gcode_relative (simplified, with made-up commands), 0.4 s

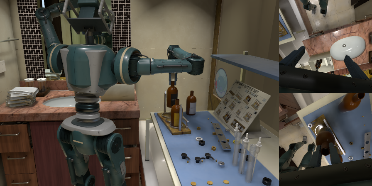R 443 -312 1109, 0 -1 -100, 32 -95 1, 22. L 346 231 1414, 0 0 -100, 0 100 0, 110. Base. Camera -946 -744 1462, 87 42 -28, 43 -90 0

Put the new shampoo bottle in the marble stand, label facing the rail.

T1 G91 G1 X-3.1 Y22.3 Z-31.5 A-0.4 B-0.3 C-7.5 S15.8
